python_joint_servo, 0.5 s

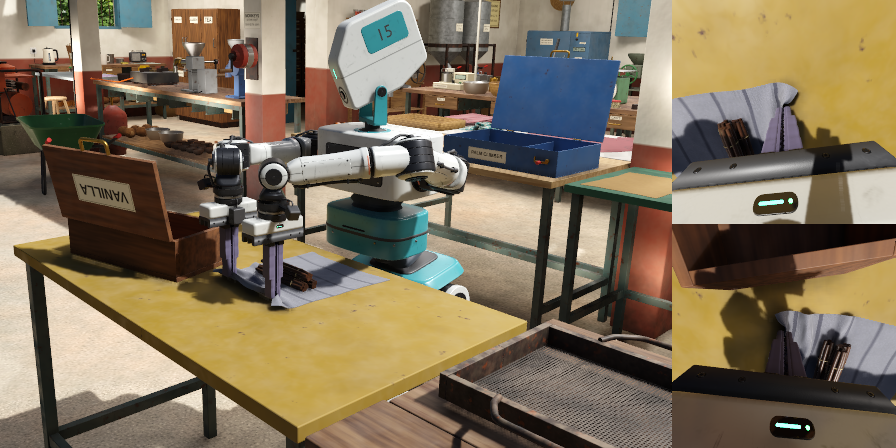R joints 93 3 -83 56 88 -97 -32, 559 -12 826, 1 0 -100, -100 10 -1, 3. L joints 108 22 -112 67 -69 83 125, 577 160 826, 1 0 -100, 100 -10 1, 3. Torso joints 202. Base. Camera 1539 1243 1379, -70 -66 -27, -69 73 2
right.servo_j([1.629, 0.051, -1.455, 0.973, 1.542, -1.695, -0.551])
right.gripper.move(0.003)
left.servo_j([1.893, 0.381, -1.960, 1.165, -1.199, 1.443, 2.179])
left.gripper.move(0.003)
torso.move(0.202)
base.move(0.000, 0.000, 0.000)

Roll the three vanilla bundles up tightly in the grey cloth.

right.servo_j([1.725, 0.192, -1.417, 1.492, 1.553, -1.738, -0.175])
right.gripper.move(0.005)
left.servo_j([2.110, 0.630, -1.942, 1.704, -1.273, 1.383, 2.465])
left.gripper.move(0.005)
torso.move(0.203)
